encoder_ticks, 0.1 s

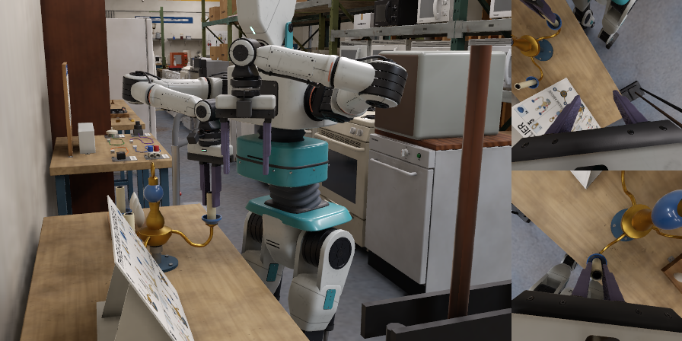R joints 94 16 -99 123 -91 81 91, 287 -19 172, 0 0 -100, 27 -96 0, 24. L joints 112 60 -91 117 -72 101 -77, 380 260 329, 0 0 -100, -71 71 0, 78. Torso joints 395. Base. Camera 1129 1210 597, -62 -76 -22, -77 63 0
3120,2233,919,3446,1015,2969,3082,24,3325,2731,1010,3376,1231,3195,1175,78,395,0,0,2048

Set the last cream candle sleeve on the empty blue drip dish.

3120,2233,919,3446,1015,2969,3082,42,3325,2731,1010,3376,1231,3195,1174,78,395,0,0,2048
